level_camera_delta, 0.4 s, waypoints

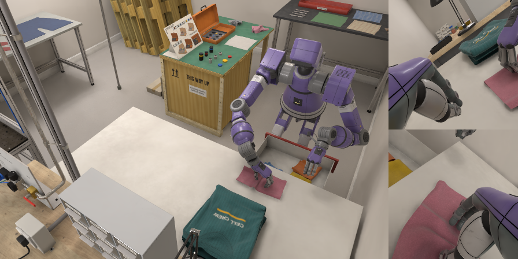R 342 1251 987, 0 100 0, 85 0 -52, 43, tips 15 17 124, 21 75 125, 4 75 125, -13 74 122. L 552 1164 969, -21 93 -31, 52 37 77, 0, tips 14 -42 124, 21 -52 126, 4 -51 125, -13 -51 122. Base. Camera 2067, -1 67 75, 100 2 0

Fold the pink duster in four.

R500504501500500500470t501521497i500488498m500493499r500495500 L500500500t500496499i499503499m500500500r500500500 B500500500
